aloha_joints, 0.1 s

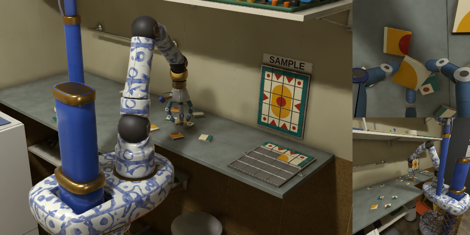R joints -35 17 -12 115 2 48 -30, 427 154 59, 2 -4 -100, 62 79 -1, 51, tips 0 -30 146, 31 16 146, -31 17 146. Torso joints 512. Base. Camera -816 -1154 838, 63 67 -39, 73 -68 1
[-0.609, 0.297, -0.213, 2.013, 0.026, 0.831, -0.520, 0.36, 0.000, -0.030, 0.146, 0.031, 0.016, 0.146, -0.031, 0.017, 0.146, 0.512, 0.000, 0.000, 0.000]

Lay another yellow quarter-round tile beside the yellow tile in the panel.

[-0.544, 0.346, -0.314, 1.954, 0.070, 0.834, -0.582, 0.25, 0.000, -0.027, 0.144, 0.021, 0.013, 0.143, -0.022, 0.014, 0.144, 0.512, 0.000, 0.000, 0.000]
